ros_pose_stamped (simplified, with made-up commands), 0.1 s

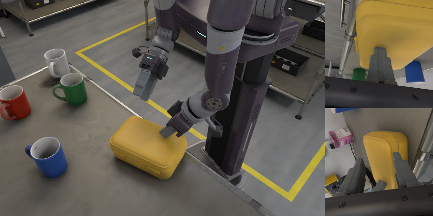R 363 67 130, 68 43 -60, -51 -32 -80, 50. L 360 214 92, 37 -42 -83, 85 52 11, 0. Camera 627 674 694, -35 -63 -69, -87 49 -1
right_pose: {position: {x: 0.3631, y: 0.0671, z: 0.1305}, orientation: {x: -0.782, y: 0.435, z: -0.214, w: 0.391}}
right_gripper: {position: 0.0500}
left_pose: {position: {x: 0.3605, y: 0.2141, z: 0.0922}, orientation: {x: 0.483, y: 0.825, z: -0.093, w: 0.279}}
left_gripper: {position: 0.0000}

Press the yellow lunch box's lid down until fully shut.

right_pose: {position: {x: 0.3631, y: 0.0639, z: 0.1381}, orientation: {x: -0.790, y: 0.439, z: -0.206, w: 0.375}}
left_pose: {position: {x: 0.3524, y: 0.2230, z: 0.0875}, orientation: {x: 0.482, y: 0.828, z: -0.093, w: 0.272}}
